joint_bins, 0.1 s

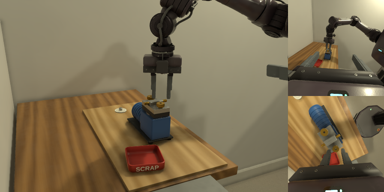R joints 119 28 -125 79 -75 29 76, 571 -207 170, 0 0 -100, -87 48 0, 34. L joints 56 61 -37 90 -65 58 -130, 512 174 334, -3 -99 -10, -100 2 7, 110. Torso joints 731. Base. Camera 963 470 434, -42 -85 -33, -90 44 1

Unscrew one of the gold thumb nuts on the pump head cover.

125 128 128 128 130 126 129 79 128 128 128 128 128 128 128 255 128 128 128 128
